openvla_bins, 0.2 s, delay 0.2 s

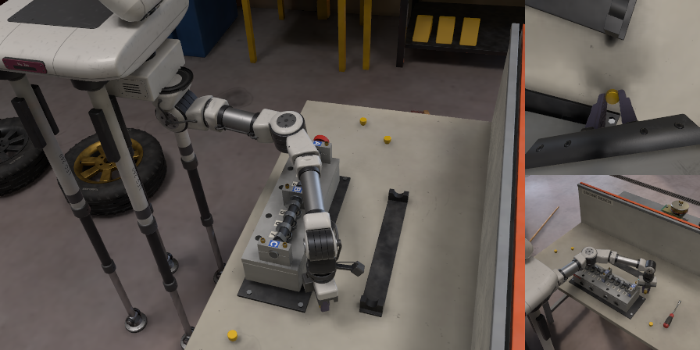R 151 315 1338, 10 72 68, 18 66 -73, 22. Base. Camera 1997, -11 -73 -68

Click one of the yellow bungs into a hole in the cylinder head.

126 114 115 128 128 128 28 128 128 128
